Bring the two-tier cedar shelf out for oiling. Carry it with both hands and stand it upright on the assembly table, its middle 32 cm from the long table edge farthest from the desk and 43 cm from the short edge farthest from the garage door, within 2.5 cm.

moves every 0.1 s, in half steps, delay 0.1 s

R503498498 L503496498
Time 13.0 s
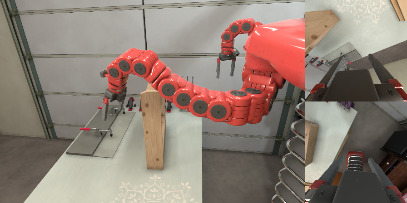C527 R602628570500600500597500524080e644565544 L450620460472592526439503421080e512575426

R499496498501500502500 L500496500497502502500
R496496500502498503500e497498499 L494494502493504504500e495498515
R487496501502496506500e495506503 L484490508488508510500e492496529
R477496505504494509500e491514504 L474484515479512516500e490492544
R467494507505492511500e487514501 L467480519472516520500e492486558
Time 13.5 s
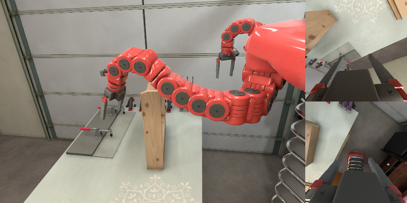C527 R601627570498600501597501525080e644566544 L448619461470593522437498423080e511574427

R462492510507490515500 L464478521466520522500
R460492512507488515500e494508502 L464476521465520523500e496484564
R459492510507488515500 L465472520463520524500
R458492508508488516500 L468468521463520524500
R456490509508488516500 L472466520462520522500
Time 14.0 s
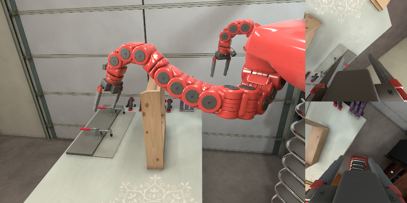C527 R592626572489599504594509533080e642568545 L440615466458590505429470436080e510571439

R453490509509488518500 L477468520463520519500
R453490509509486518500 L479462519461520520500
R452488510509486518500 L483464518461518518500
R450488511510486520500 L487458520460518519500
R448488512510486520500 L491456523459518517500
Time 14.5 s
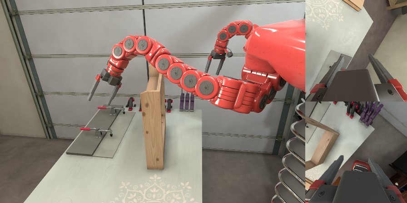C527 R581625574476597508589518542080e640569545 L435608470446583488427446458080e512565451

R447486510511486521500 L497454521459518517500
R443484511514484522500e496508500 L502450522458518515500e515520568
R443482511514484522500e495504496 L510446522458516515500e518522569
R438482511515482524500 L516442525456516514500
R434482512516480525500 L523442525456514514500
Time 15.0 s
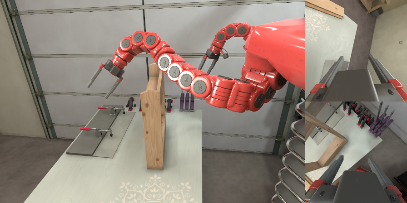C527 R569622577461591512580527554080e638571544 L434599475435570472430430487080e515567464

R428478510520478528500e490514499 L536442527455512512500e539572615
R425476510522478531500 L553450523456510509500e549592632
R423476509523478533500e462594489 L570460517454508506500e567588638
R424476508526478533500 L586468511452506503500e582576631
R423476506527478535500e459604484 L603476508452504500500e596570626
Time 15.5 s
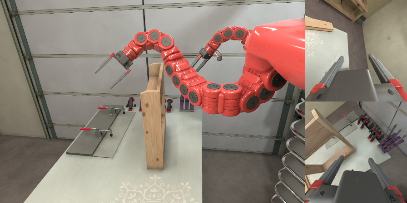C527 R553618579442580516564533570080e636574544 L442587481426554460436425517080e524579484

R429482508529480534500e465588482 L615484505452504500500e610568619
R433476503529480534500e473566484 L626490504451504498500e626566611
R438476500529482534500 L634496502451504498500e637566607
R441474500529484534500 L639500498450504496500e643566596
R446476497529484531500e486550485 L642500495450504499500e645574585
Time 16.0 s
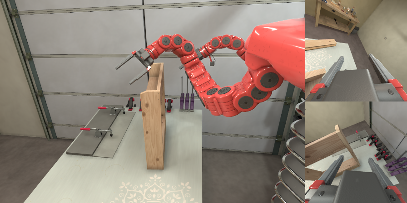C527 R538614580423560520545531584080e629592541 L466585483424540449437436543080e547592508

R449474495529486531500e480556484 L642502495450506499500e645574566
R452476493529486531500e479558482 L639504494451508501500e649574542
R455478489527488530500 L632504494452510503500
R460474490529490531500 L623508495452512503500
R465476489528490529500 L611514495453512501500
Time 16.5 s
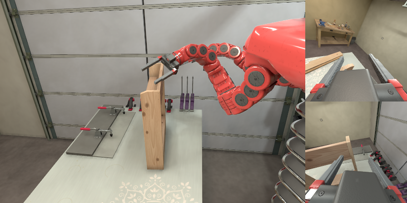C527 R527609579410538520530521593080e626602537 L493587483420522444440456567080e579606521

R468478487528492529500e499528498 L598524497455514500500e616586470
R470478486527492530500e492542491 L583534496455514500500e600590460
R474480486526494529500 L569548496456516498500e581600445
R479484485525494527500 L553556497458514494500e564596440
R481486486521496522500 L536562493464512492500
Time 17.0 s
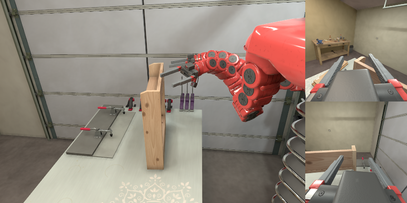C527 R520605577403514519521508598080e624610535 L511594482414506449449482584080e605622514

R486488490516498518500 L523554495471510492500
R491490489513498513500 L516544495478508492500
L508526495
hold
hold
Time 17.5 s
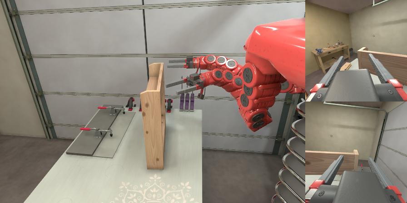C527 R518604576402502518518500598080e622617533 L515604481411501454454500589080e613635503

hold
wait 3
R504494495 L505496497
hold
R504494495
hold
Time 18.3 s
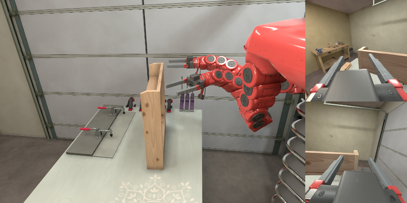C527 R518604575402502519519500598080e622617532 L515604481411502454454500589080e613635503

hold
R502496496
hold
R502498496 L502500496
R502508496e500514504 L502508496e499510503
R502524496e500528504 L502524496e499526503
R502542496e500546504 L502542499e499544503
R502556499e500558504 L502556499e497560499
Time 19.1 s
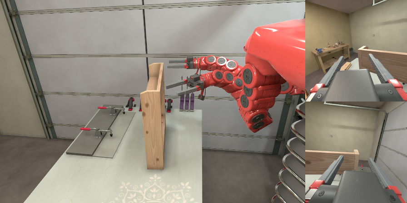C527 R518605575402502519519500598080e622619532 L516606481411502454454499589080e613636503

R503568498e499568503 L502568499e497570495
R503564498e499566503 L503564498e498568497
R503560498e500562504 L502560496e497562499
R503554498e500558504 L502556496e498558501
R503556498e500558504 L502556499e498558501
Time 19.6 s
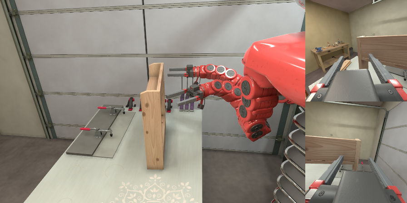C527 R518618575402502518518500598080e622632532 L516619481411502454454500589080e613650502

R503554498e500556504 L502554499e498556501
R501550497e500554504 L502550499e498554504
R501542497e502548506 L502544496e500548507
R502530496e502538506 L502532496e499536510
R503516498 Le500520507
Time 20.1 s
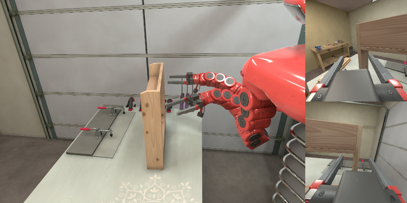C527 R518630575402502519519500598080e622643532 L516630481411502454454499589080e613661503

hold
hold
hold
L502500499
hold
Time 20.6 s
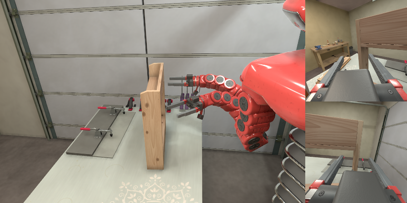C527 R518632575402502519519500598080e622646532 L516633481411502454454499589080e613663503

R501498497500500500474 L502498499500500500496
R494496499501498502500 L493498497
R484496501 L481496493
R469496503500498500500 L463496491
R455496508 L445494488
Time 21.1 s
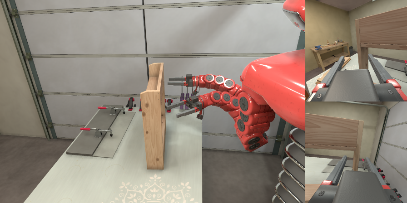C527 R517632575402501518518500598054e622645533 L514633481411502454454500589076e612663504

R443496508499498498500 L434494486
R441496512500498500500 L428492484e447476517
R439494513 L428492484e445478514
R443490511 L433492484e447476513
R453490509500500500500 L445494485e455482508
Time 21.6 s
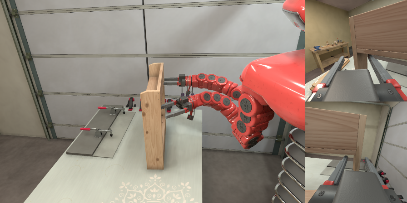C527 R505632577401502516516500599054e613639538 L501632479411502454454500589076e602659507

R468490506 L460494490
R484490505 L478496495
hold
L500496500
hold
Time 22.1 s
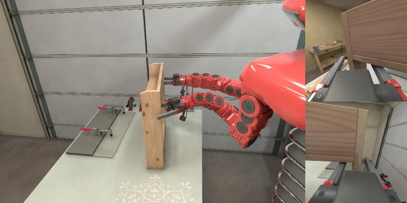C527 R498631579401502515515500599054e606630538 L492631477411502454454500589076e596656508

hold
hold
hold
R505496497 L503496498
R508498497 L504496500
L506496501
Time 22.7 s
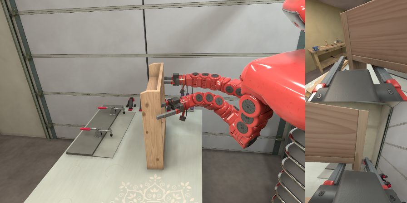C527 R498631579401502516516500599054e605630537 L492631477411502454454500589076e595656508

R509498496
hold
hold
hold
hold
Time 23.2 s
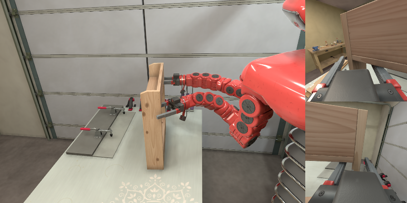C527 R498631579401502516516500599054e606631538 L493631477411502454454500589076e596656508

R505496497501500502496 L503498498500500500496
hold
R504496495
R504494495500500500500 L502496499500500500496
R504494495500500500496
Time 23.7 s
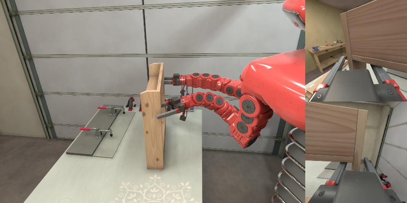C527 R498631579401501516516500599050e606631538 L493631477411502454454500589069e596656508

L502496499500500500496
R505496497500500500496 L503498498
L503498498500500500496
R505496497500500500496
L503496498500500500496
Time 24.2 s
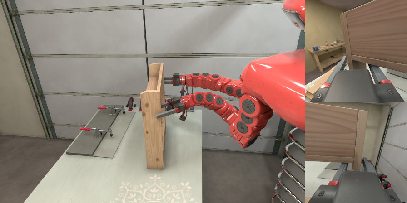C527 R498631579401502516516500599038e606631538 L493631477411502454454500589061e596656508

R505496497500500500496
L503496498500500500496
R505496497500500500496
L503498498500500500496
R507496496500500500496
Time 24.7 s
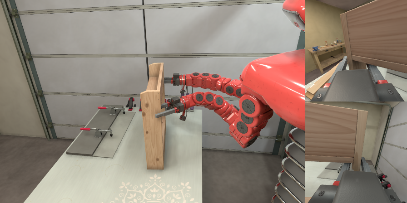C527 R498631579401502516516500599030e606631538 L493631477411502454454500589049e596656508

L503498498501500502496
R507498496500500500496
R505496497 L502496499500500500496
R504496495500500500496
L502496499500500500496
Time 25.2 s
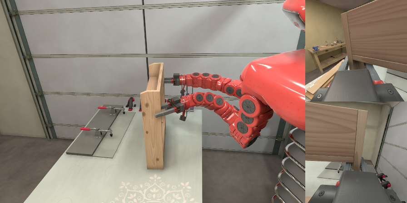C527 R498631579401502515515500599020e606631538 L493631477411502454454500589041e596656508

R503496498500500500496
L504498500500500500496
hold
hold
hold
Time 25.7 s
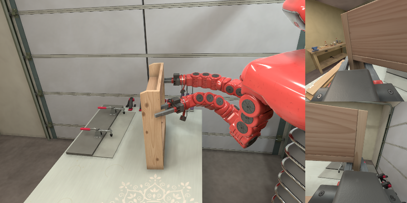C527 R498631579401502514514500599019e606630538 L493631477411502455455500589040e596656508

R503480498 L502482499
R502466496 L501468497e480494513
R499452487501504502506 L487452491501500502500
R496448479 L476448482499504503496
R497458473 L469460477501506502500e470466505
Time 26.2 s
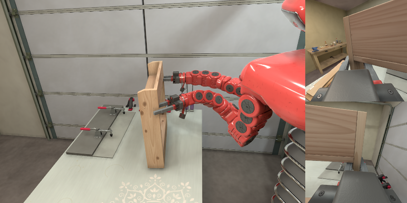C527 R498627579401502515515499599018e606628538 L491627477411502455455501589038e594654509

R495472474498502501506 L473474480501506502500e472480501
L483488485
R501494490498502501506 L495490492501500502506
R504494495
R505494497500504500506
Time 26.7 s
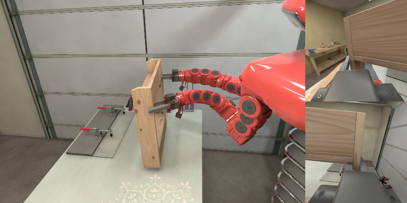C527 R496623575401502515515500599017e606627537 L486623474409502459459501591037e590648510

hold
R505494497
hold
hold
R501492490 L492492491503500501500e483504499
R496490479 L476490485503504501500e469500496
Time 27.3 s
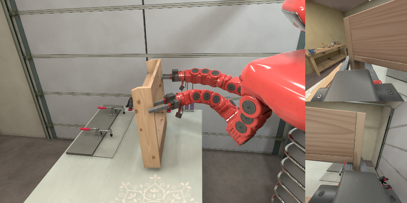C527 R496623575401502515515500599017e606627537 L486623474409502459459501591037e590648510

R487488461 L446490471503510501500e450480489
R479488442 L419490459503516501500e430466481
R474486426 L400486448503518501500e403468472
R472482416 L393484441503520501500e375494461
R472482411498494501506 L389480438504520502500e348532445
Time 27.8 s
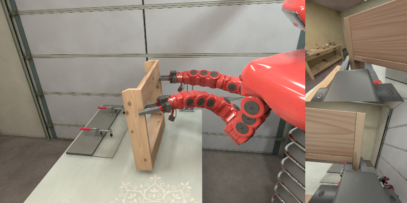C527 R492623568402502519519499598018e605624533 L473623469406502467467501594037e581642507

R472480411498494501506 L385478443501524502500e332556423
R470482410498492501506 L382480445500524500500e336544408
R469480408500494500506 L381482448500524500500
R467480405500494500506 L383484447502524499506
R466480403501494502506 L384486446503524501500
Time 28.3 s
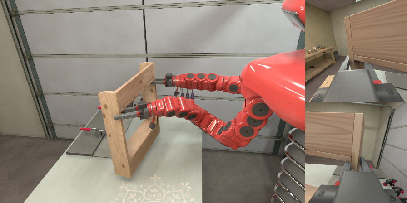C527 R485621551402502519519501598027e601620523 L449620458401501484484501599037e549649491

R465482401502492499506 L384488449502524499500
R464486400502492499506 L383490451502524499500
R463486395502494499506 L383488451502524499500
R462486393501494502506 L383490451502524499500
R460488390501494502506 L384496453503526498500
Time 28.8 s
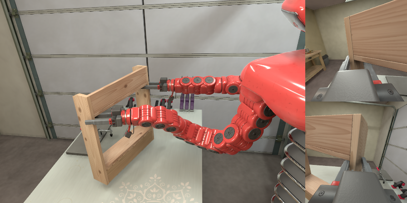C527 R477619532402502519519501598035e594615511 L423617448400501502502501600037e526648465

R460490390503494501506 L389500457503526498500
R460494393 L395506458503526498500e420464335
R462494396502494499506 L403508460503526498500e426452352
R463496402 L414506462502522496500e433438381
R466502410500492500506 L424506463503518498506e439426406
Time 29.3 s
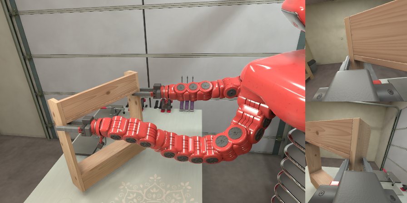C527 R468618512402502520520500598038e586612496 L398618441402501521521502598036e509642431

R473518425501494502500 L441516467503512498500
R481534441 L457532473503508498500
R491546460501494502506 L475536483503504498506
R498542478501496502506 L490538492503502498500
R502532489 L499530498
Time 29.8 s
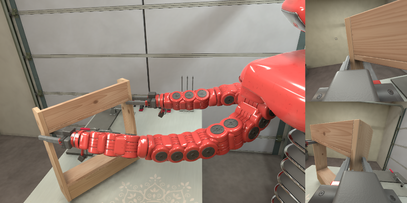C527 R462624498402502518518500598036e580617485 L385624434405501531531502595035e500633418

R506526491500498500506 L504522500
R507518493 L506518501
R507516496500496500506 L508512505502500499506
R504514500500498500506 L506512506502500499506
R502510499502498499506 L503506505500500500506
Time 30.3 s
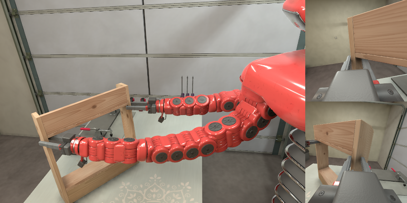C527 R462629497401501517517500599029e579624485 L385630433405501531531500595030e499636418

R502502499502498499506 L503506505499502498506
R502498499502498499506 L505504504
R502496496500498500506 L504504502501500497506
R501496494500500500506
R501496494500500500506
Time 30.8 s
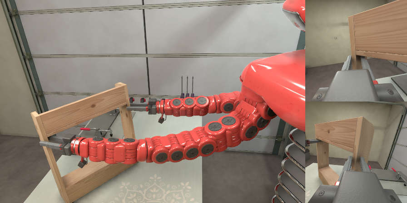C527 R462631497401501516516500599025e580626485 L385630434405501531531501595027e499636419

R501496494502498499506 L504502502
hold
R501496494502498499506 L504502502502502499506
hold
R500496493500498500506
